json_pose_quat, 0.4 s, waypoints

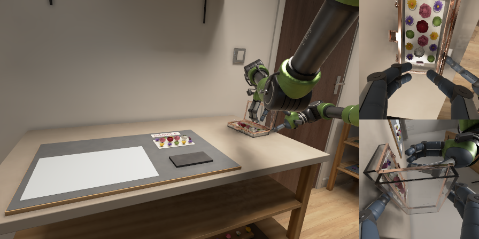R 648 -175 79, 41 91 11, 2 -13 99, 104, tips 0 -61 146, 12 60 147, -12 60 147. L 622 -90 80, 0 0 -100, 14 -99 0, 27, tips 0 23 145, 12 -22 147, -12 -21 146. Base. Camera -140 607 337, 90 -35 -28, -35 -94 4
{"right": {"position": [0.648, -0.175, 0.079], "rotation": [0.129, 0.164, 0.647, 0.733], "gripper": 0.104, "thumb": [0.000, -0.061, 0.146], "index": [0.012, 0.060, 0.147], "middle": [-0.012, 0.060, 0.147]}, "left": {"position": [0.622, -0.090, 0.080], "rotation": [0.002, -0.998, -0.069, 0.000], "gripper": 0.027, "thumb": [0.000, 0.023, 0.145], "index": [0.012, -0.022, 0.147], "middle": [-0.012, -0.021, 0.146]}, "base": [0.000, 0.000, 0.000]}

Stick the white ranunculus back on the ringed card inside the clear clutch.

{"right": {"position": [0.648, -0.174, 0.079], "rotation": [0.131, 0.162, 0.649, 0.732], "gripper": 0.089, "thumb": [0.000, -0.050, 0.147], "index": [0.012, 0.049, 0.148], "middle": [-0.012, 0.050, 0.148]}, "left": {"position": [0.649, -0.086, 0.050], "rotation": [-0.003, -0.998, -0.069, -0.001], "index": [0.012, -0.021, 0.147]}}
